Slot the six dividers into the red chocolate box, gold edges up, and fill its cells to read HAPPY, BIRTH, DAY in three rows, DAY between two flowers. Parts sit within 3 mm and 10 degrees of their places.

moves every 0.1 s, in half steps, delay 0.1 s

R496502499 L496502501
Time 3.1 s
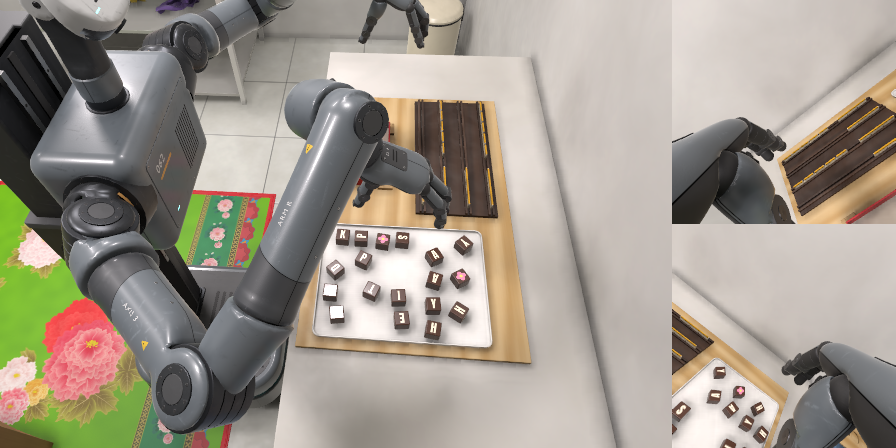C556 R522647358500600499600500493096t517487622i529606624m506607625r482607621e458638289 L528654468500600500400500508096t517513622i529394623m506393625r482393621e448663518

hold
R498500500 Lr501511502
Lr504542495
Lr505563468
Lr503550450
Lr501523457
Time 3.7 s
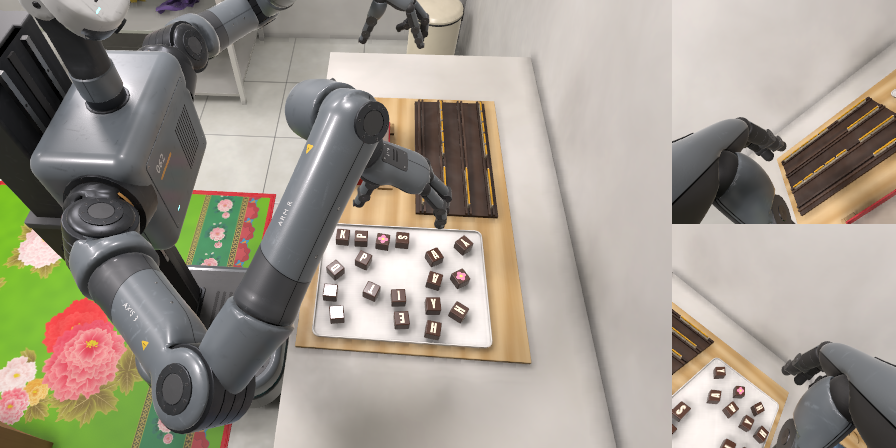C556 R522646358500600499600500493096t517487622i529606624m506607625r482607621e458638289 L528654468500600500400500508096t517513622i529394623m506393625r487457591e448663518

hold
Lr500501493
Lr500499495
R493502495 Lt500494502i499506501m500506500
R489502488 Lt500489502i499511501m500512500
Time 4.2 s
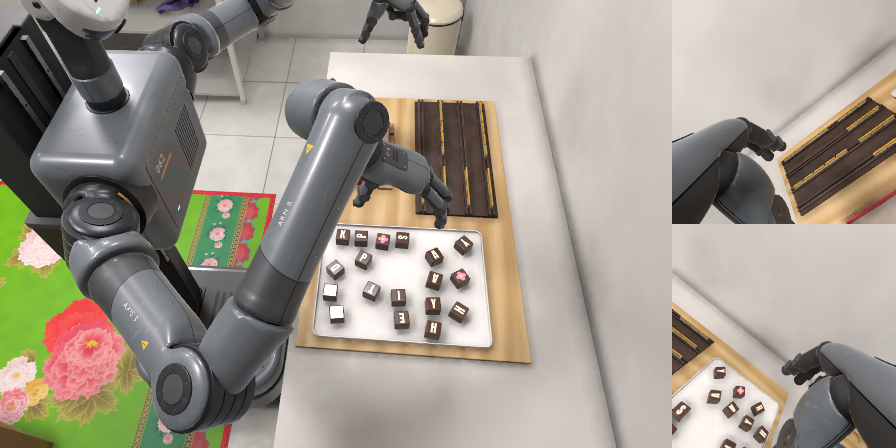C556 R522647358500600499600500493096t517487622i529606624m506607625r482607621e458638289 L528654468500600500400500508096t517510623i529398625m506397625r487460567e448663518

R476500466 Lt500488501i499511500m500512500
R460498439 Lt500488500i499512500m500512500
R445500418 Lt500490500i499512500m500512500
R438500405 Lt500488500i499513500m500512500
R441500409 Lt500487500i499512500m500512500
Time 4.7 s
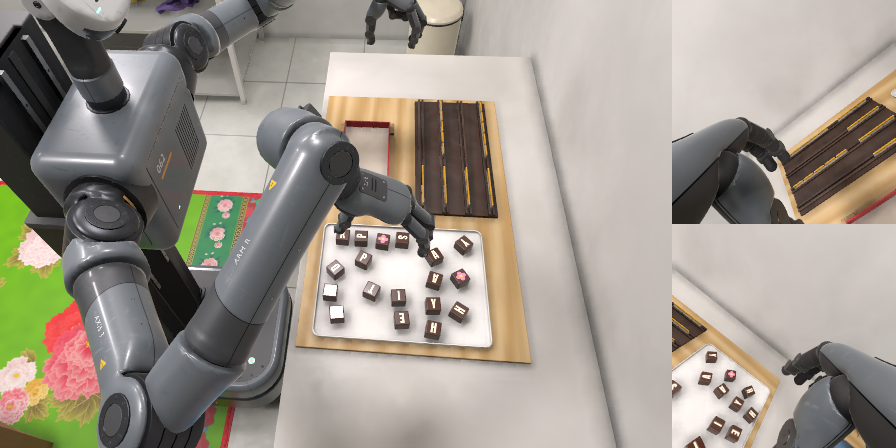C556 R510646339501600499600499493096t517487622i529606623m506607625r482607621e438637277 L528654468500600500400500508056t517491624i527419625m506417625r487460567e448663518

R445500418 Lt500489500i499512500m500512500
R451502429500502502500e400476485 Lt500490500i499512500m500512500
R465504452e445494494 Lt500491500i499512500m500512500
R479506472e487510497 Lt500490500i500505500m500507500
Re503510497 Lt500491500i500504500m500505500
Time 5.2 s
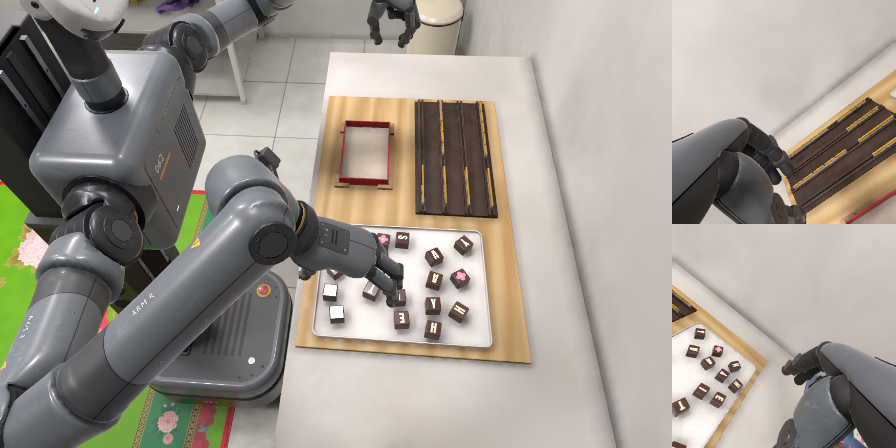C556 R502646327500600499600500493096t517487622i529606623m506607625r482607621e414631273 L527654468500600500400500508027t517477624i525434625m506433625r487460567e448663518

R490506492 Lt500495499i500504499m500504499
Lt500500499i500501500m500501500
Lt500497499i500501499m500501499
Lt501487497i500505499m500506498r500500498
Lt500498500i500500501m500501500r500499500
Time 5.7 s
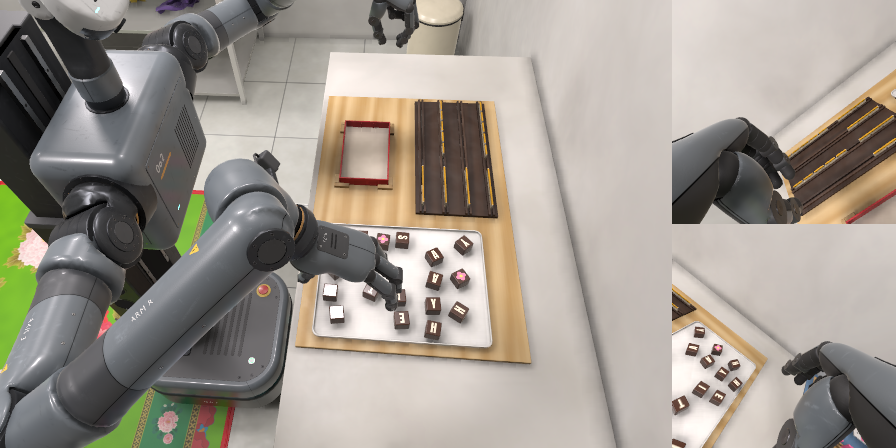C556 R502646327500600499600500493096t517487622i529606623m506607625r482607621e414632273 L528654468500600500400500508014t517468622i525438624m506437624r487460566e448663518

L494502501t500496499i500502500m500502500r500500499
Lt499505502i500498501m500497502r500500501
Lm500498501
hold
Li500499500
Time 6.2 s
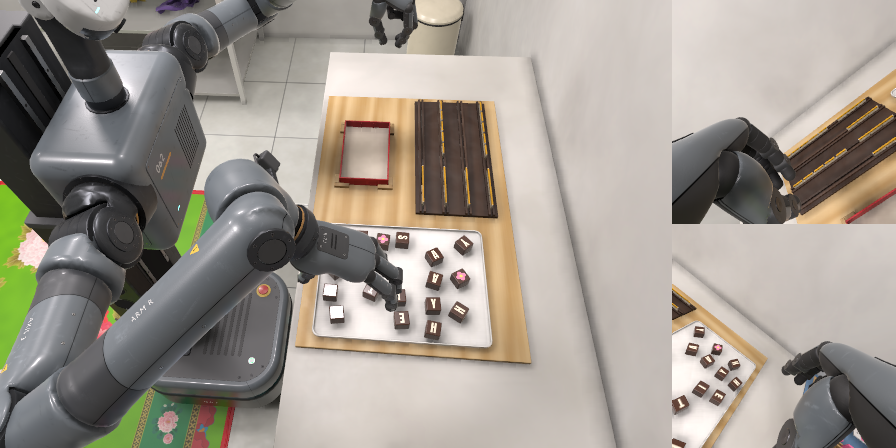C556 R502646327500600499600500493096t517487622i529606623m506607625r482607621e414632273 L527654468500600500400500508017t516470624i525437625m506436625r487460567e448663518

hold
R491500496 L496498501
R491490496e508486500 L496488501e511484495
R491476496e508472500 L496474501e509470496
R491464496e508462500 L496462499e509458496
R489456494e511458502 L494454499e513452495
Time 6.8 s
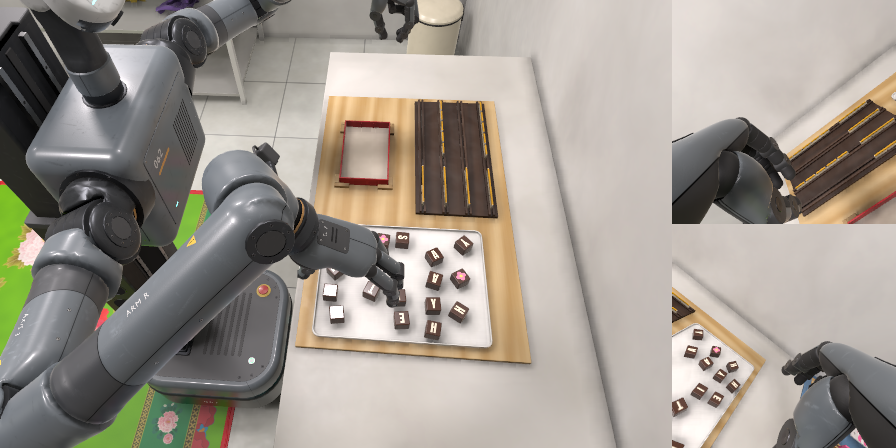C556 R502641327500600499600500493096t517487622i529606623m506607625r482607621e414626273 L527649468500600500400500508017t516470624i525436625m506436625r487460567e448658518

R489454494e511458502 L496450501e515450495
R490458494e512462499 L496456501e513454495
R490464494e510464500 L496462501e509456496
R490464494e510464500 L496462501e509456496
R490462494e510462500 L496460501e511456495
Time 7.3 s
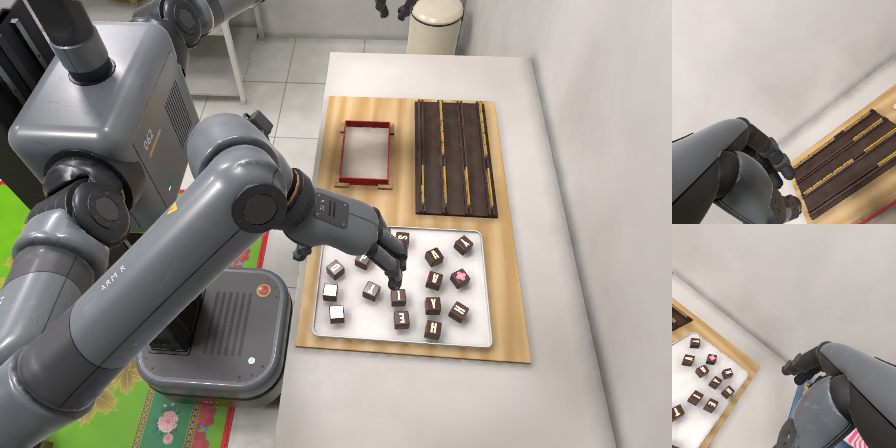C556 R502628327500600499600500493096t517487622i529606623m506607625r482607621e414614273 L527636468500600500400500508017t516470624i525436625m506436625r487460567e448646518

R490466494e510464500 L496464501e509458496
R490468494e512466499 L496464501e509458496
R491464496e512464499 L496462501e511456495
R489464496e512464499 L496462501e511458495
R489464494e512466499 L494462501e511456495
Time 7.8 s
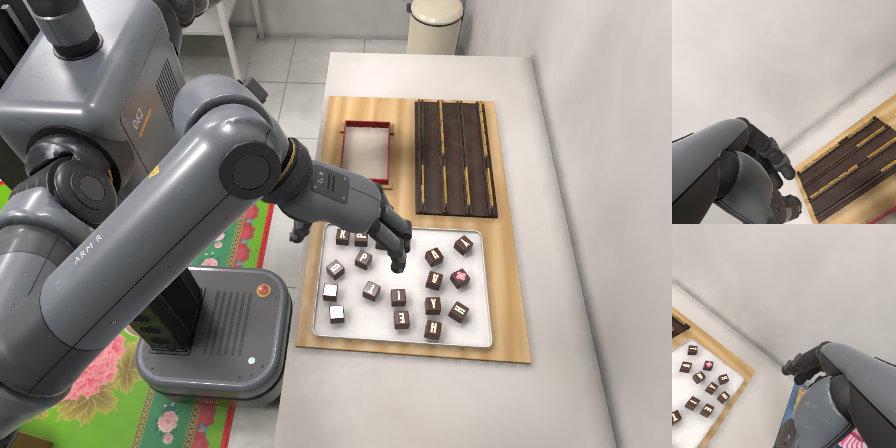C556 R502617327500600499600500493096t517487622i529606623m506607625r482607621e414603273 L528626468500600500400500508017t516470624i525436625m506436625r487460567e448635518

R490466494e512468499 L494462501e511458495
R490468494e512468499 L496466501e511460495
R490474492e510472498 L496472501e509464496
R489484494e510480498 L496482501e505472495
hold
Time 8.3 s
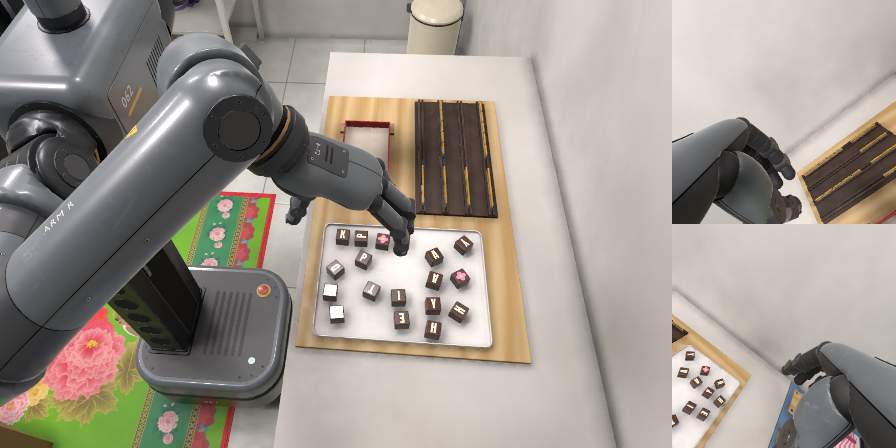C556 R502609327500600499600500492096t517487622i529606623m506607625r482607621e414595273 L527617468499600500400500508017t516470624i525436625m506436625r487460567e448626518

hold
R490506494
hold
hold
B500500498
B499500490
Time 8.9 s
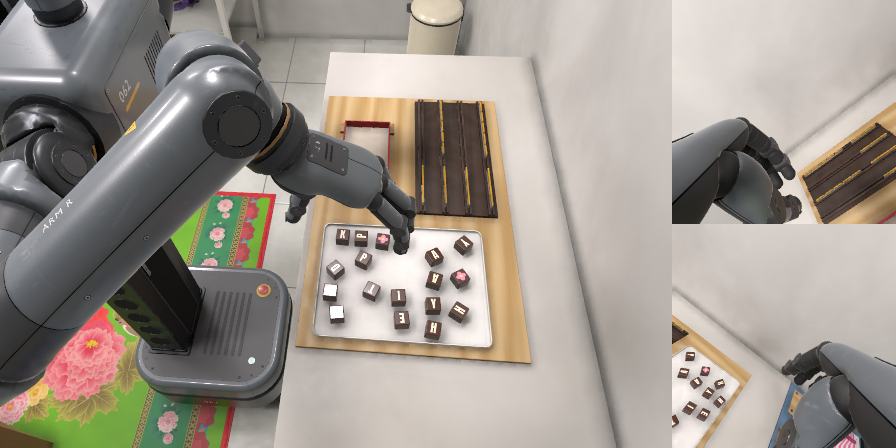C556 R502609327500600499600500493096t517487622i529606623m506607625r482607621e414595273 L527617468500600500400500508017t516470624i525436625m506436625r487460567e448626518

B498500476
R488502492 L495500497 B496500460
B495500447
R485504489 B494500438
L495500497 B493500432
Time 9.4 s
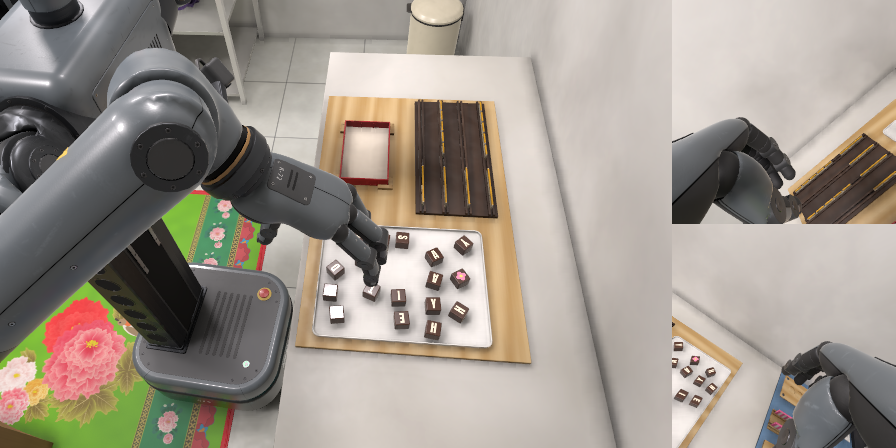C556 R490609314499600499598500480096t517487622i529606623m506607625r482607621e392595271 L533617451499600499402500521017t516470624i525436625m506436625r487460567e463626508

B493500427
B493500425
B493500427
B493500434
B494500442
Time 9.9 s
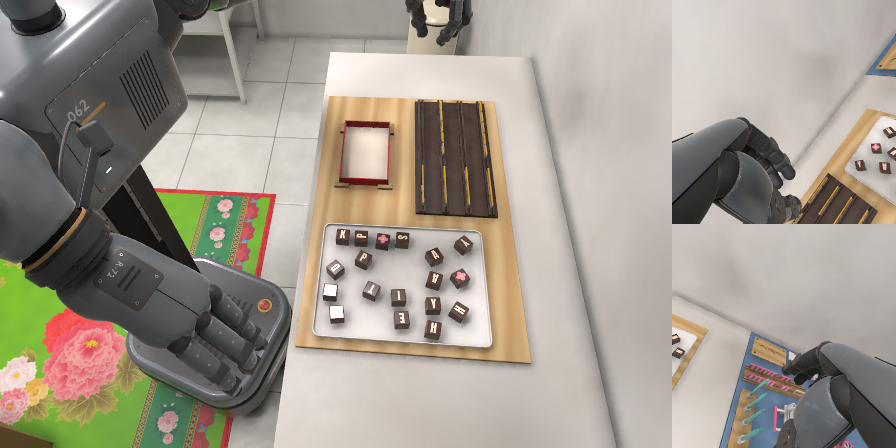C556 R460609292499600499589500455096t517487622i529606623m506607625r482607621e354595276 L538617412499600500411499546017t516470624i525436625m506436625r487460567e485626487

B496500453
L499502506 B496500465
B496500475
R489512486 L495502489
L486498483
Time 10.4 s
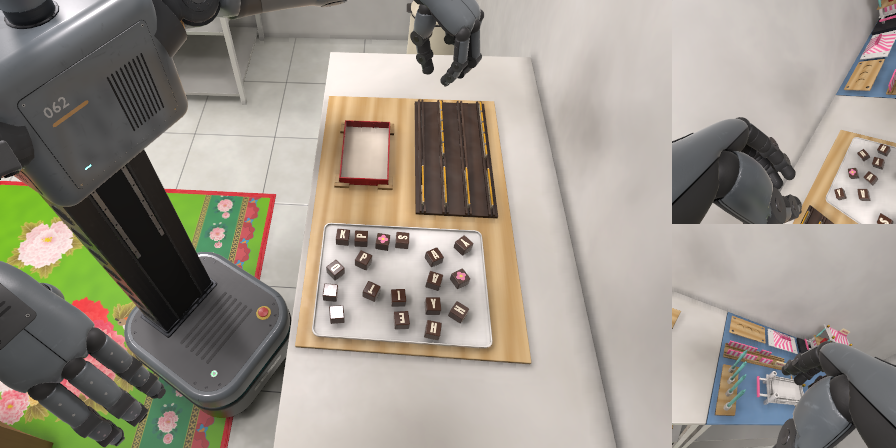C556 R445607287499600498582500443096t517487622i529606623m506607625r482607621e338597282 L538618395499600499418500558017t516470624i525436625m506436625r487460567e494625474

R464512483e517488494
R462502494499498496500e520498489
R468500503e522500489
R479490505497498495500
R482484502496498493500
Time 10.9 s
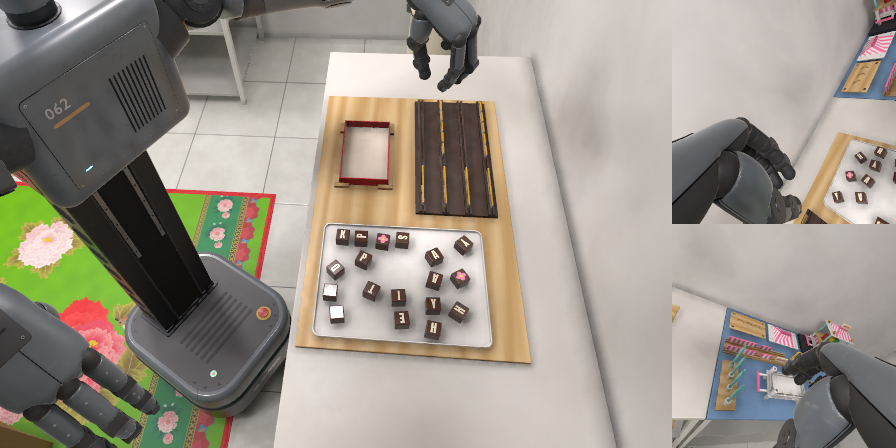C556 R444610285498600500582502443096t517487622i529606623m506607625r482607621e339601281 L536617394500600500418500558017t516470624i525436625m506436625r487460567e494625475

R477488497
R472492496
R473490498496500493500
R480492500497498495500 L495504505
L501516512500498500500
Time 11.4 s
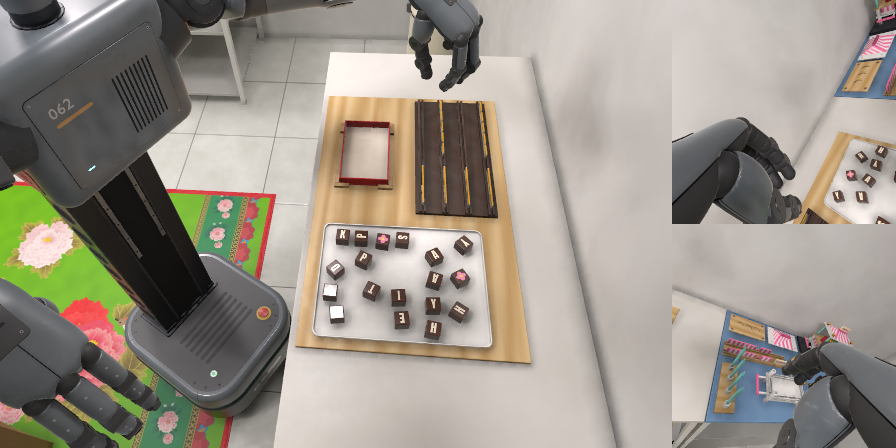C556 R444609284499600499582500443096t517487622i529606623m506607625r482607621e340602280 L536617394500600500418500557017t516470624i525436625m506436625r487460567e494625475

R482490500 L510536525500494500500
L519564551500488500500
L525588576500484500500
L531600594502482500500
L535606601502480500500
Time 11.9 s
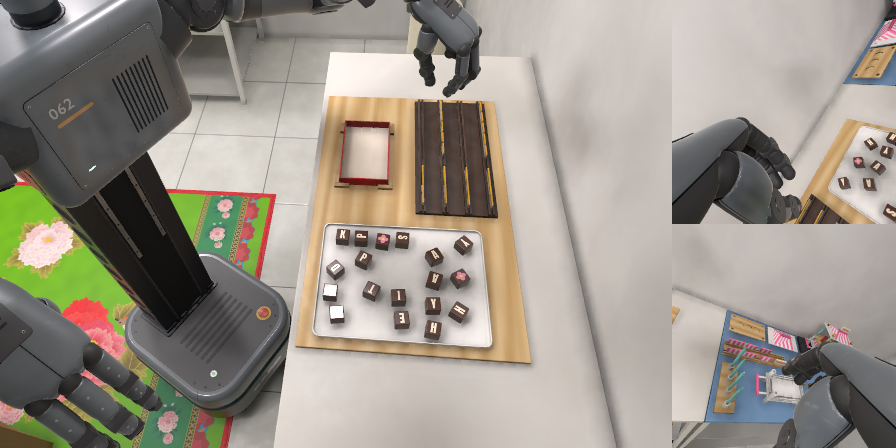C556 R444609285499600499583501444096t517487622i529606623m506607625r482607621e339601281 L543636410499600499412500548017t516470624i525436625m506436625r487460567e480638486

L537608600502478500500
L537610600502478500500
L537608600502478500500
L537610600502478500500
L537608600502480498500
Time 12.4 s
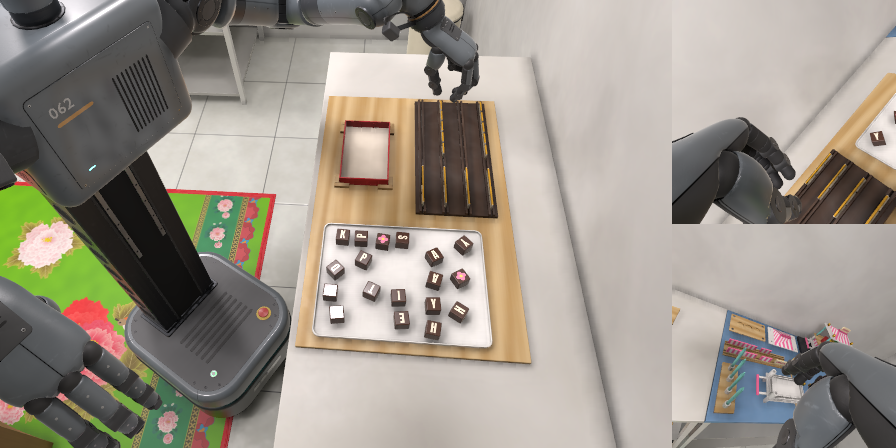C556 R444609285499600499583501444096t517487622i529606623m506607625r482607621e339601281 L553662435499600499405500530017t516470624i525436625m506436625r487460567e459651493

L537608600502480498500
L537610600502478500500
L532606591500480500500
L526598572500484498500
L518582551502488498500
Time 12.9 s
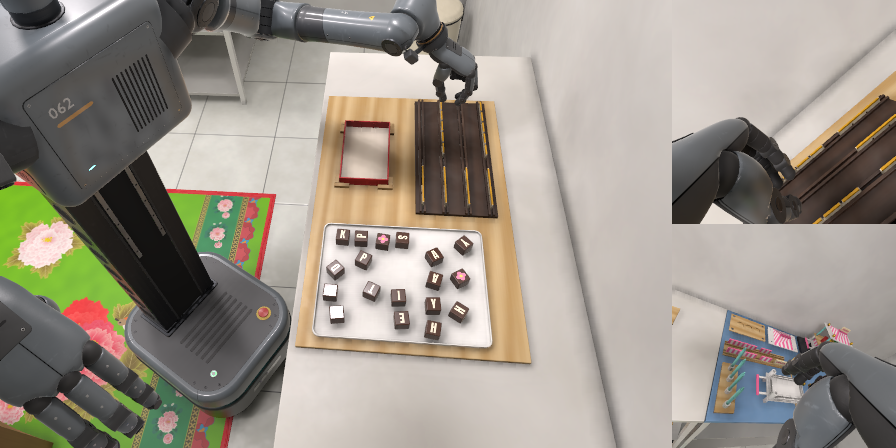C556 R444609285499600499583501444096t517487622i529606623m506607625r482607621e339601281 L563690462500600500401500512017t516470624i525436625m506436625r487460567e450657492

L508552525
L501524504
L497508497
hold
hold
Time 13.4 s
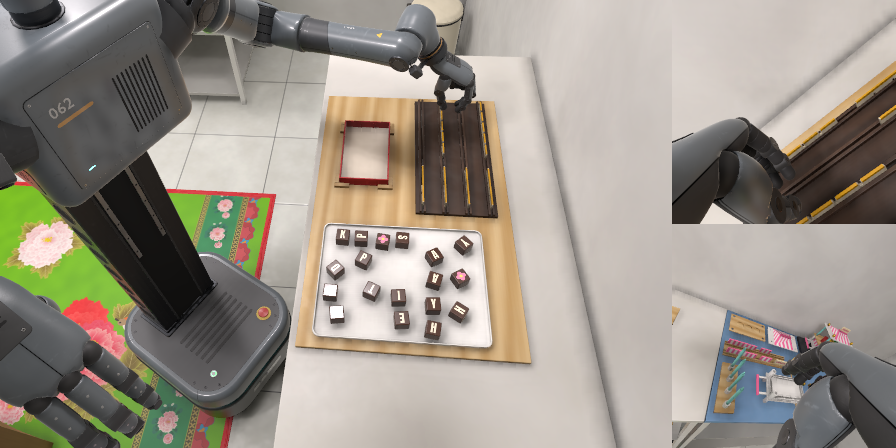C556 R444609285499600499583501444096t517487622i529606623m506607625r482607621e339601281 L566700467500600500400500508017t516470624i525436625m506436625r487460567e450658491

hold
hold
hold
L495498495
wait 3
L490506494
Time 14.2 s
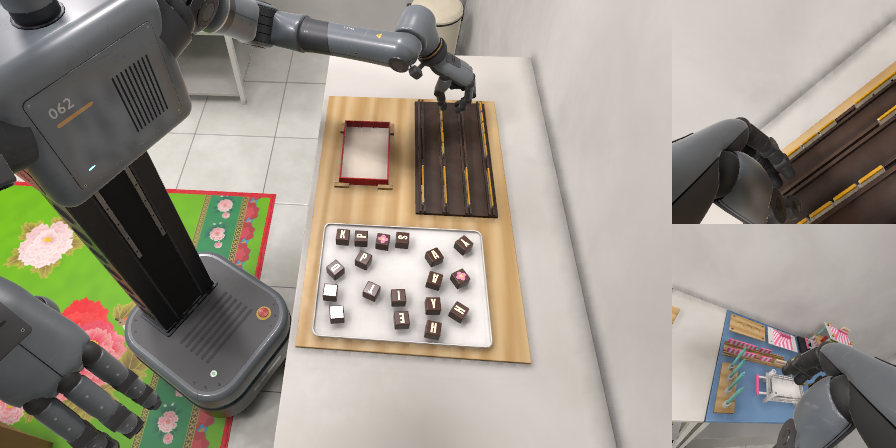C556 R444609285499600499583501444096t517487622i529606623m506607625r482607621e339601281 L566700467501600500400501508017t516470624i525436625m506436625r487460567e450658491

L484512491
L477526489
L475542487
L482550492
L491548496
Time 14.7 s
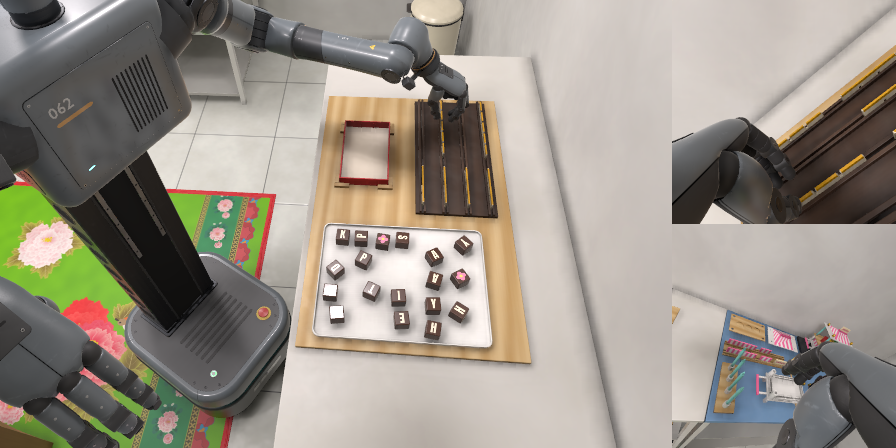C556 R444609285499600499583501444096t517487622i529606623m506607625r482607621e339601281 L562708464501600500400501508017t516470624i525436625m506436625r487460567e446661489

L495534497
L496522499
hold
hold
R477492499
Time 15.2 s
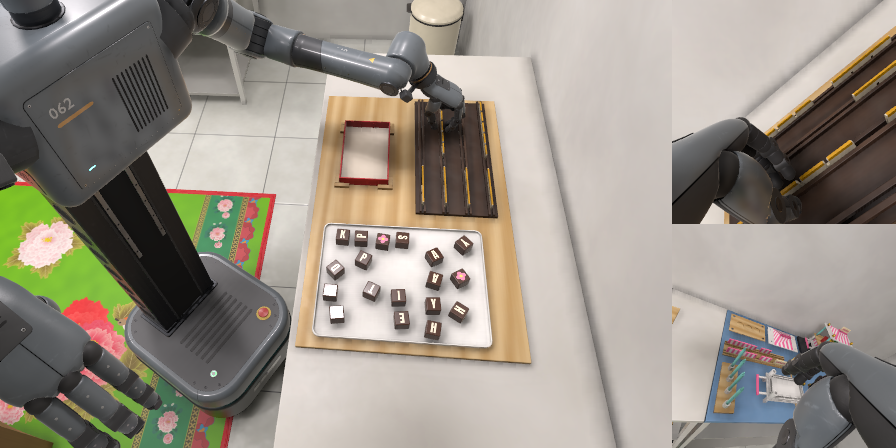C556 R444609285499600499583501444096t517487622i529606623m506607625r482607621e339601281 L562713464501600500400501508017t516470624i525436625m506436625r487460567e446663488

hold
Lt500496500i500503500m500503500
Lt500494500i499506500m500505500
Lt500494500m500505500
Lt500495500i499506500m500506500
Lt500495500i499506500m500506500
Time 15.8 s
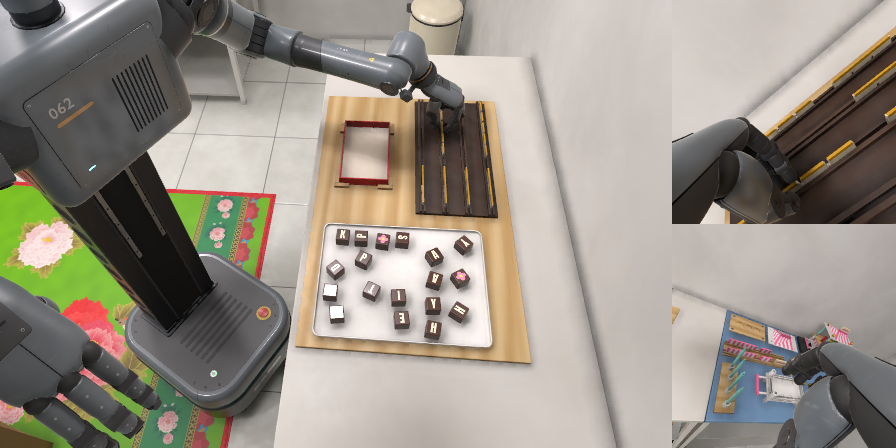C556 R444609285499600499583501444096t517487622i529606623m506607625r482607621e339601281 L562713464501600500400501508006t517464624i524442625m506441625r487460567e446663488

Lt500495500i499506500m500506500
Lt500498499i500502499m500501499
L493498497t501493497i500504498m500502498r500500499
L491494498t502488495i500506497m500504497r500500497
L493486497t502487495m500506497
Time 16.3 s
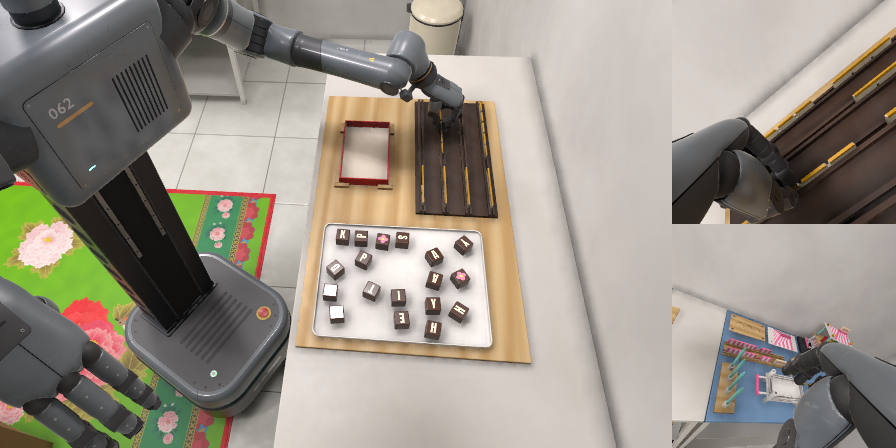C556 R444609285499600499583501444096t517487622i529606623m506607625r482607621e339601281 L561713464501600500400501508000t516461623i524445625m506445624r487460566e445663488

L493478497i499507497r500500497
L486464493r500500497
L475456489i499508497r500500497
L451462480r500500497e494490511
L426476471
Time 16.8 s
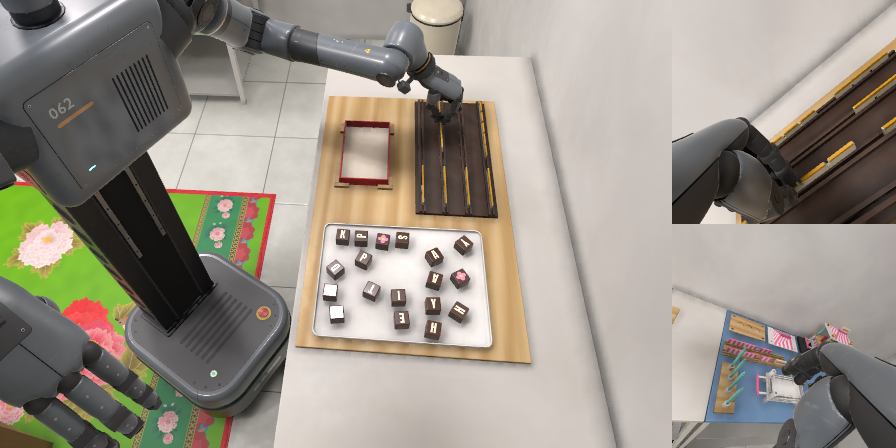C556 R444609285499600499583501444096t517487622i529606623m506607625r482607621e339601281 L558704463501600500400501508000t517460623i524445625m506445624r487460561e442661491

L410490465r500499497
L404498462
L404504462500502502500
L405506462r500499499
L408512463
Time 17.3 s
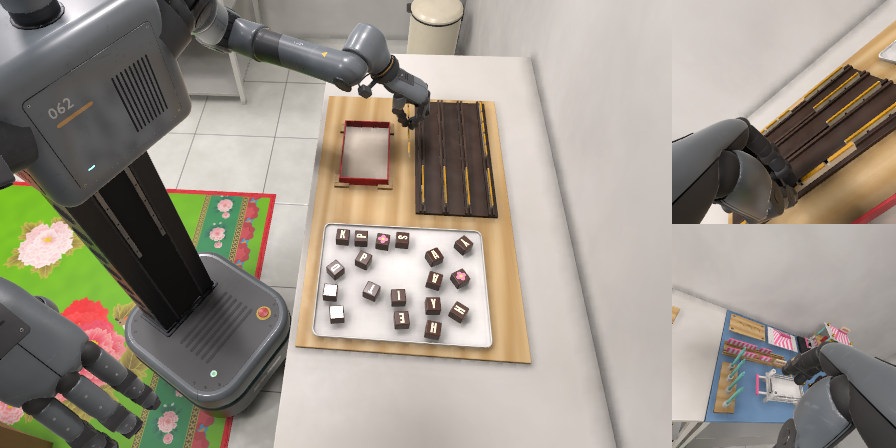C556 R444609285499600499583501444096t517487622i529606623m506607625r482607621e339601281 L535701453501600500400501508000t517460623i524446625m506445624r487458558e422661491

L415518468
L435526475
L460528484
L480522492
L491516498
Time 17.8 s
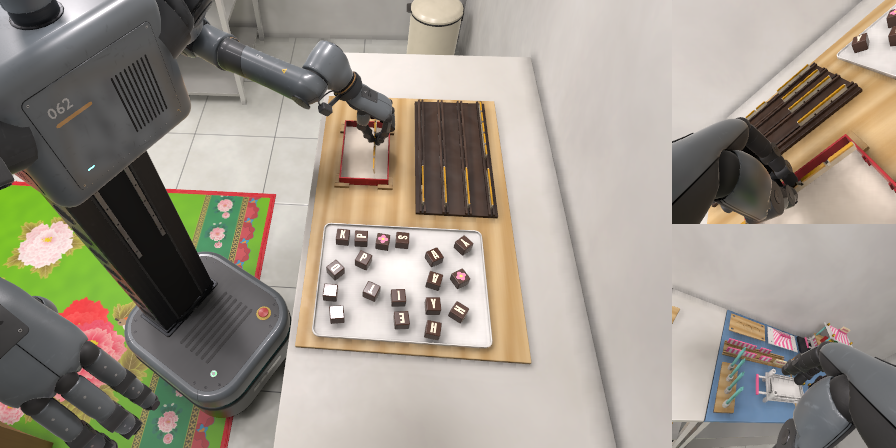C556 R444609285499600499583501444096t517487622i529606623m506607625r482607621e339601281 L518706447500600500400500508000t517460623i524446625m506445624r487458557e409661488

hold
hold
hold
L502504500494502520500
L506506499491502535500
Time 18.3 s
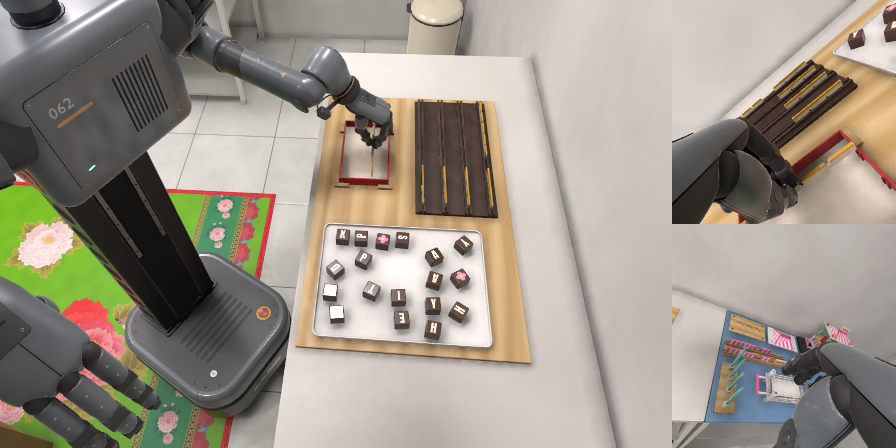C556 R444609285499600499583501444096t517487622i529606623m506607625r482607621e339601281 L518708447498600500400498509000t517460623i524446625m506445624r487458557e412661489

L506504499493502526500
L500508500
R477494499e519478494 L494506501502500502500
L492504500504500499500
R475492499 L495506497506500499500
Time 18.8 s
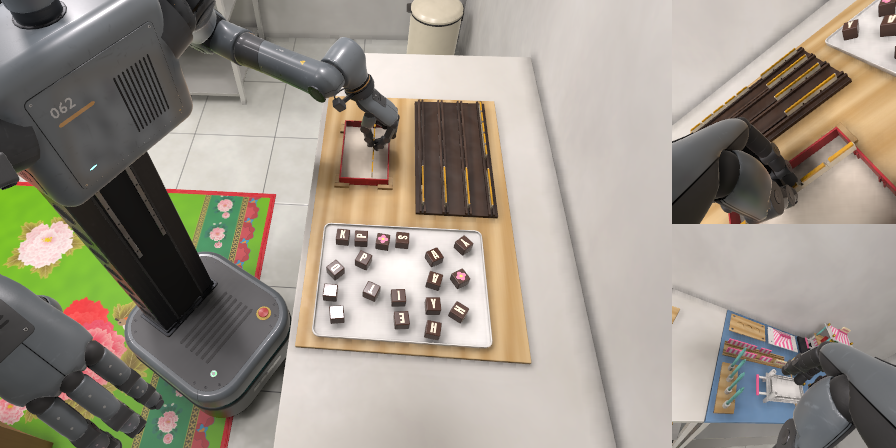C556 R444609285499600499583500444096t517487622i529606623m506607625r482607621e340602280 L519709447483598497402483510000t517460623i524446625m506445624r487458557e419660491

R479492498 L497510497506500499500
hold
L496506499
L494506499
R479494498
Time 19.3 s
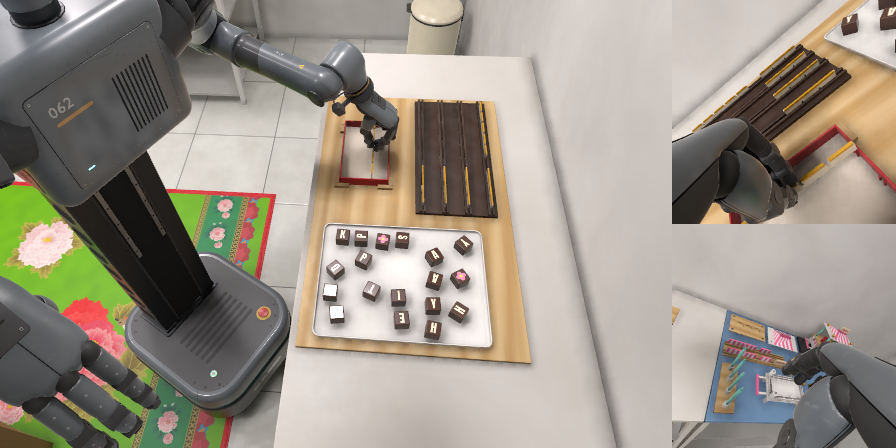C556 R444608285499600499583500444096t517487622i529606623m506607625r482607621e340602280 L519710447483599499402484510000t517460623i524446625m506446624r487458557e419661491

hold
hold
L496506501
hold
L495506503
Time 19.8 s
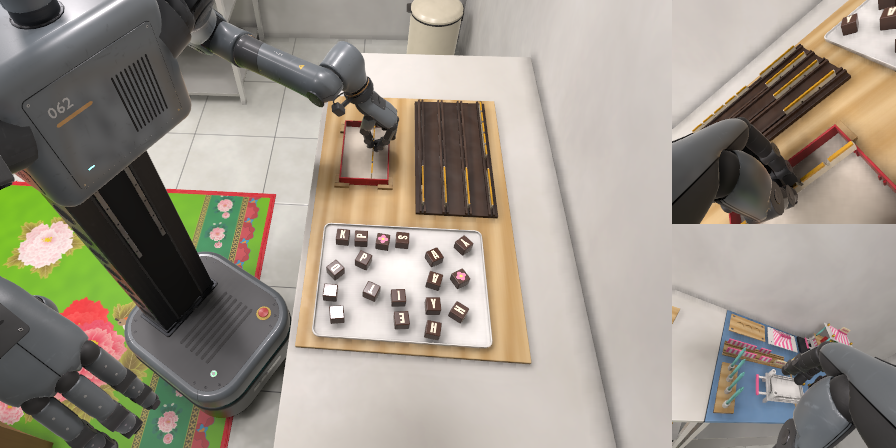C556 R444608285499600499583500444096t517487622i529606623m506607625r482607621e340602280 L519710447483599499402484510000t517460623i524446625m506446624r487458557e419661491

hold
L495508503
hold
L496506499
hold
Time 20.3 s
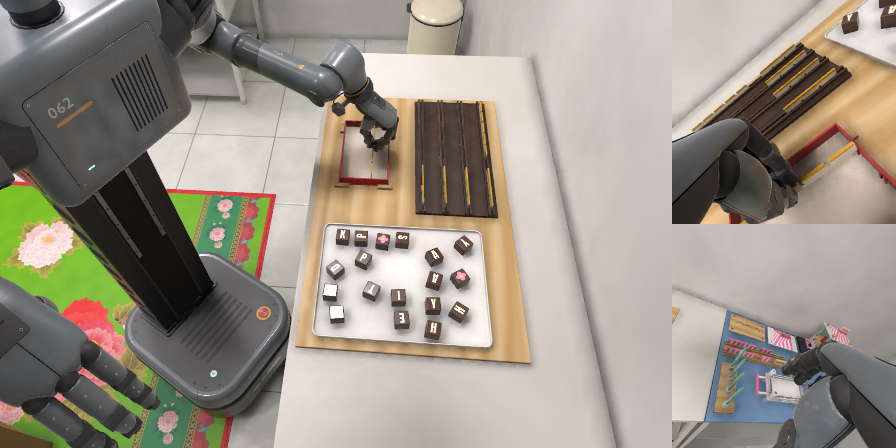C556 R444608285499600499583500444096t517487622i529606623m506607625r482607621e340602280 L519710447483599499402483510000t517460623i524446625m506446624r487458557e419661491

R482494500 L498506500
hold
L498508498t501489496r500499499
R479494498
L494510499
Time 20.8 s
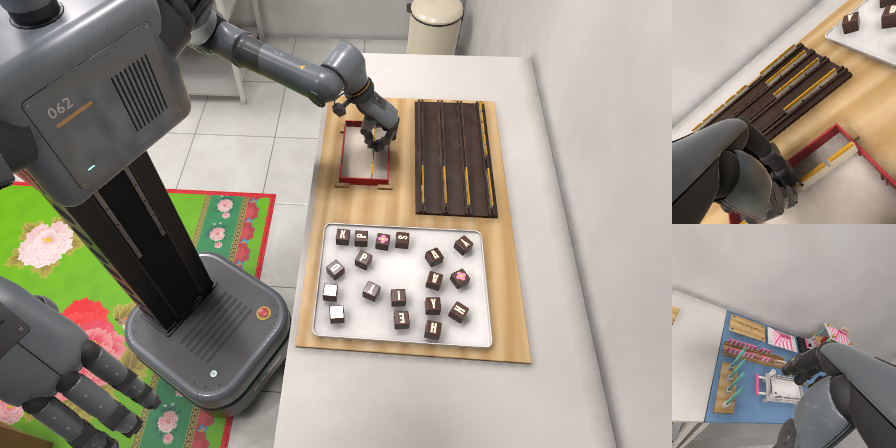C556 R444608285499600499583500444096t517487622i529606623m506607625r482607621e340602280 L520710447483599499402484510000t516460623i524446625m506446624r486457557e419661491

L492514500
L492518500
R487500497499500496500e554524474 L498498500500500500500
hold
L498502498
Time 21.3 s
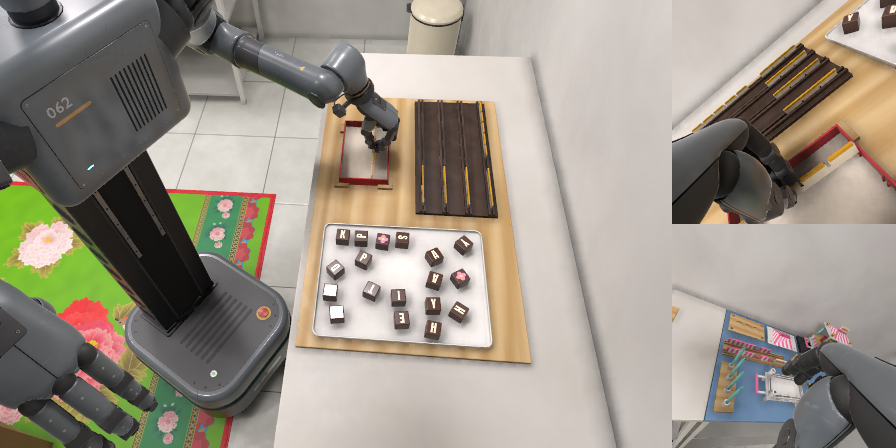C556 R444609285499600499583500444096t517487622i529606623m506607625r482607621e343608278 L520710447484599499402484510000t516460623i524446625m506445624r486457556e419660491

hold
hold
R483498498
hold
hold
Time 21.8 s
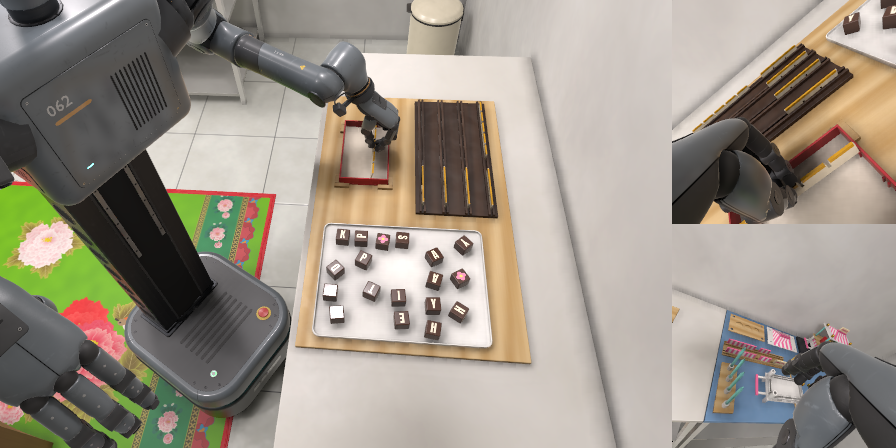C556 R443609285499600498583500444096t517487622i529606623m506607625r482607621e343608278 L520710447484599499402484510000t516460623i524446625m506445624r486457556e419661491

L496504499
L496504499
L496504499
L498502498
hold
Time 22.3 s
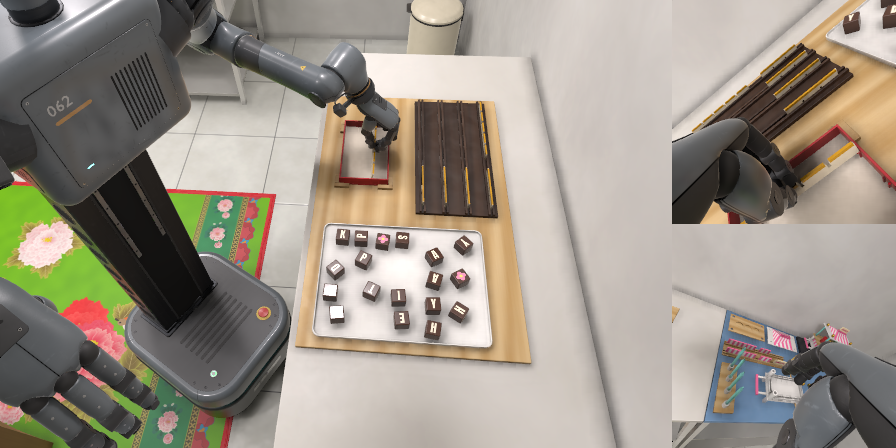C556 R444609285499600498583500444096t517487622i529606623m506607625r482607621e343608278 L520711447484599499402484509000t516460623i524446625m506445624r486457556e419661491

L496504499
hold
L494508499
L494510499
L494512499
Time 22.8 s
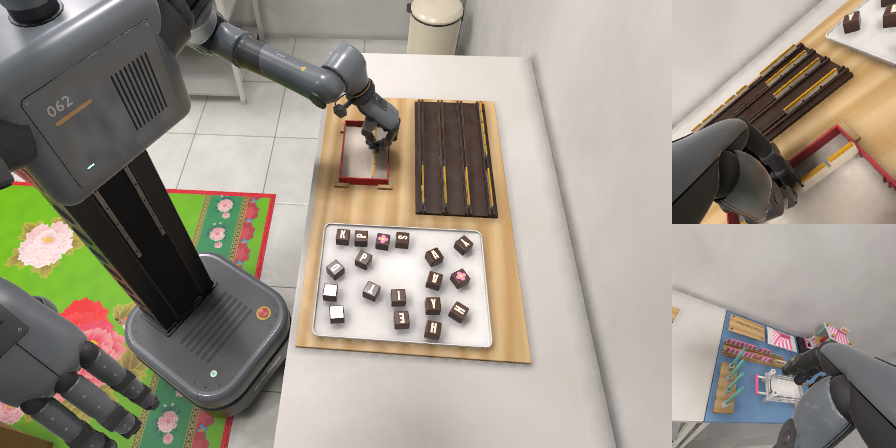C556 R444609285499600498583500444096t517487622i529606623m506607625r482607621e343608278 L520711447484599499402484509000t516460623i524446625m506445624r486457556e419661490

L494516499
R491504498e551506481 L498500500500500500500
Re551508479 L496498501
hold
hold
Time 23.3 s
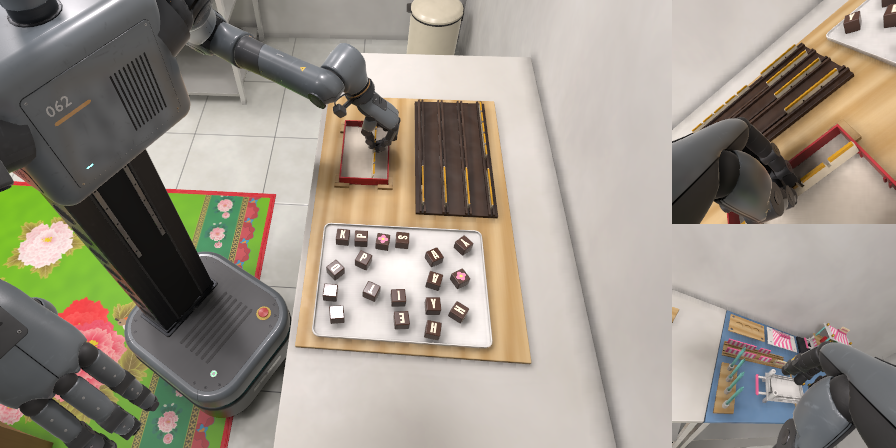C556 R444609284500600498583499444096t517487622i529606623m506607625r482607621e345611278 L520711447484599499402484509000t516460623i524446625m506446624r486457556e419661490

hold
hold
hold
L495506497
L493510497
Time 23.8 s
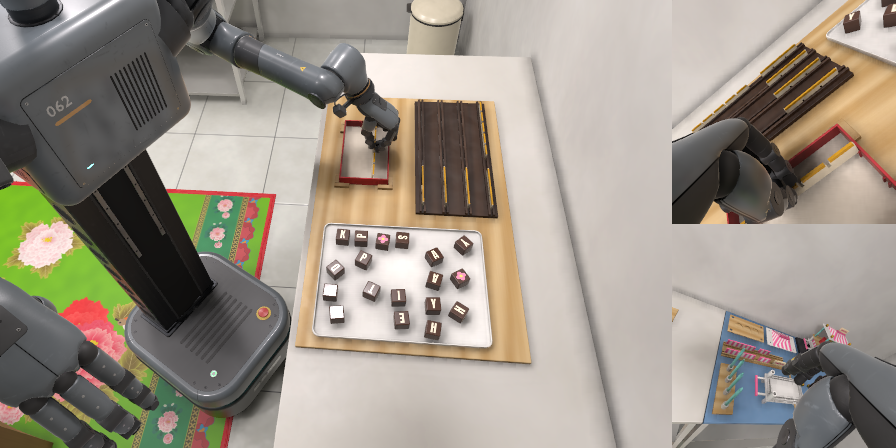C556 R444609284500600498583499444096t517487622i529606623m506607625r482607621e345611278 L520711447484599499402484509000t516460623i524446625m506446624r486457556e419661490

L494512499
L496516499
L496518499
R494506499e549504483 L496498499
hold
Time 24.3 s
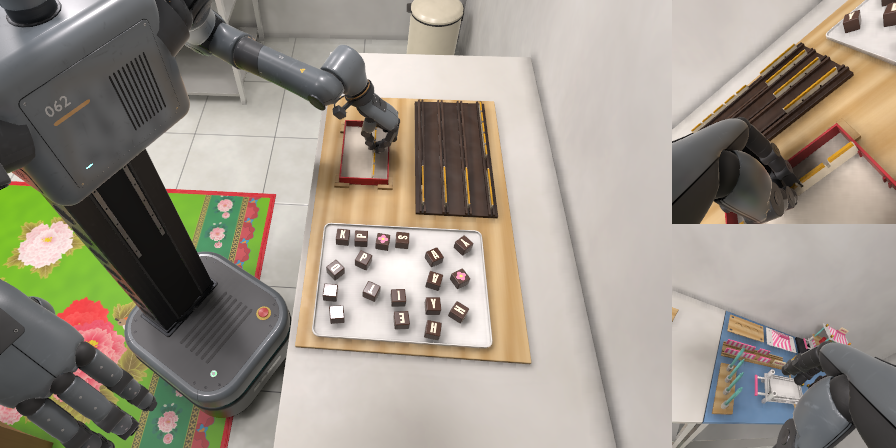C556 R443609284500600498583499444096t517487622i529606623m506607625r482607621e346613277 L520711447484599499402484509000t516461623i524446625m506446624r486457556e419661490

hold
hold
hold
hold
L496504499t503488496m500504498
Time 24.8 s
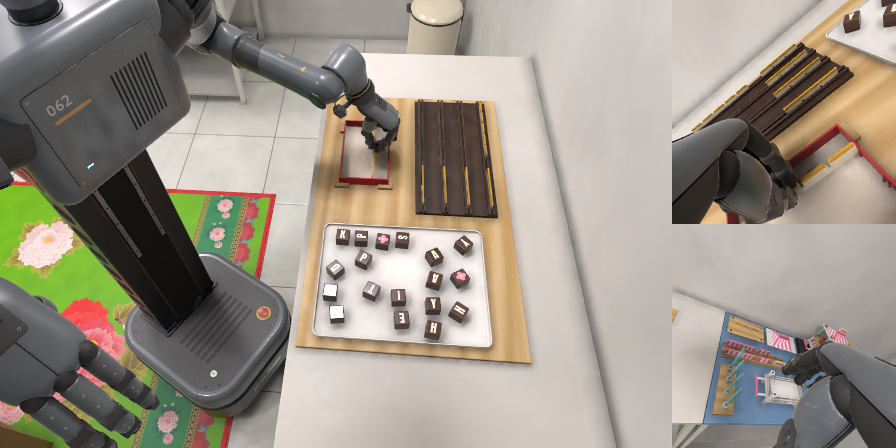C556 R443609285500600498583499444096t517487622i529606623m506607625r482607621e347614277 L520711447484599499402484509000t516461623i524446625m506446624r486457556e419661490

L496508499
L496512499
L494514499
Re550498485 L498500498500500500500
L498498498
